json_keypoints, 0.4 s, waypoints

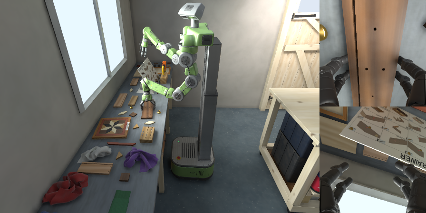R 570 -537 1161, 29 -6 -96, -31 94 -15, 96, tips 19 -57 146, 18 54 147, -18 54 146, -18 -54 146. L 427 89 834, 0 0 -100, 100 9 0, 92, tips 18 54 146, 18 -54 146, -18 -54 146, -18 54 146. Base. Camera 114 1541 1729, 12 -85 -51, -99 -11 -5
{"right": {"points": [535.9, -529.7, 1276.0, 587.9, -590.9, 1169.8, 552.5, -482.4, 1152.7], "thumb": [18.8, -57.2, 146.5], "index": [18.4, 54.3, 146.6], "middle": [-18.4, 53.7, 146.4], "ring": [-18.4, -53.6, 146.3]}, "left": {"points": [427.6, 88.7, 953.8, 483.3, 93.7, 833.7, 371.4, 83.5, 833.9], "thumb": [18.4, 54.1, 146.4], "index": [18.4, -54.1, 146.1], "middle": [-18.4, -54.2, 146.1], "ring": [-18.4, 54.5, 145.9]}, "base": [0.0, 0.0, 0.000]}

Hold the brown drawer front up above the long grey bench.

{"right": {"points": [536.0, -529.4, 1276.1, 583.5, -577.1, 1167.8, 557.0, -496.1, 1154.8], "thumb": [18.8, -44.7, 146.5], "index": [18.4, 34.9, 146.7], "middle": [-18.4, 34.3, 146.6], "ring": [-18.4, -34.1, 146.5]}, "left": {"points": [427.7, 88.9, 952.4, 473.8, 93.0, 832.2, 380.6, 84.5, 832.7], "thumb": [18.4, 10.9, 140.0], "index": [18.4, 12.1, 125.5], "middle": [-18.4, 12.0, 125.5], "ring": [-18.4, -12.6, 124.2]}}
